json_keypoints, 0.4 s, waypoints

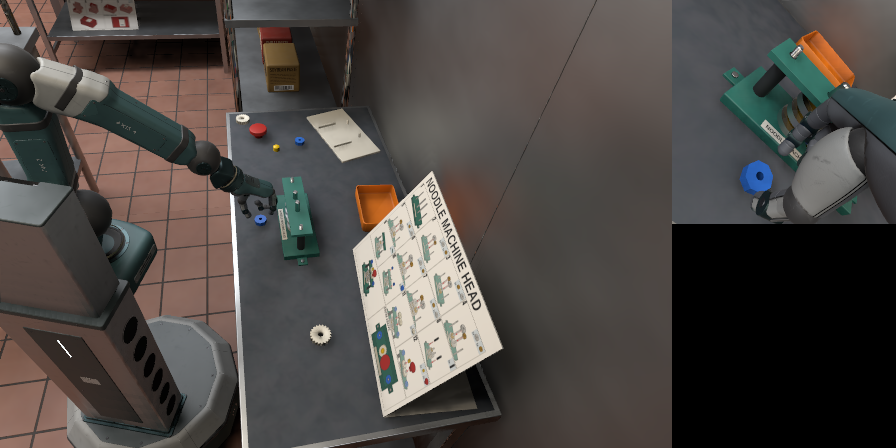R 229 -353 45, 0 0 -100, 39 -92 0, 27, tips 15 18 124, 15 76 125, 6 43 74. Base. Camera -544 -612 883, 68 5 -73, 15 -99 7
{"arm": {"points": [228.4, -353.4, 165.2, 219.6, -331.9, 45.2, 237.9, -374.9, 45.2], "thumb": [15.1, 18.0, 124.1], "index": [15.0, 75.9, 125.2], "middle": [6.1, 43.5, 74.0]}, "base": [0.0, 0.0, 0.000]}

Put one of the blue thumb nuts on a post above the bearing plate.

{"arm": {"points": [229.9, -354.2, 139.8, 221.0, -332.6, 19.8, 239.5, -375.9, 19.9], "thumb": [15.0, 18.0, 124.4], "index": [15.5, 75.9, 124.8], "middle": [6.1, 43.5, 74.7]}}
